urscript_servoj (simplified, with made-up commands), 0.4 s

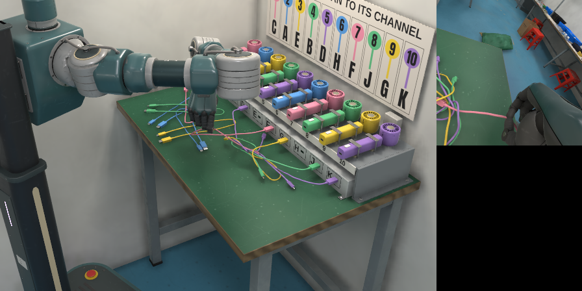R joints 102 65 -113 124 -81 110 24, 336 -287 119, 6 0 -100, -81 -58 -5, 0, tips 17 40 107, 19 51 108, 6 45 63, -10 43 55, -22 42 50. Torso joints 664. Base. Camera -606 -1108 892, 64 54 -55, 64 -76 0
servoj([1.7795, 1.1364, -1.9686, 2.1682, -1.4115, 1.9167, 0.4264])
rq_move(255)
set_thumb([0.017, 0.040, 0.107])
set_index([0.019, 0.051, 0.108])
set_middle([0.006, 0.045, 0.063])
set_ring([-0.010, 0.043, 0.055])
set_little([-0.022, 0.042, 0.050])
set_torso([0.664])
set_base([0.000, 0.000, 0.0000])

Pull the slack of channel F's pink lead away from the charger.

servoj([1.6859, 1.1029, -2.0150, 2.2296, -1.5595, 1.8461, 0.4289])
set_thumb([0.019, 0.051, 0.100])
set_index([0.021, 0.041, 0.101])
set_middle([0.006, 0.045, 0.062])
set_ring([-0.010, 0.044, 0.055])
set_little([-0.022, 0.042, 0.051])
set_base([0.000, 0.000, -0.0004])
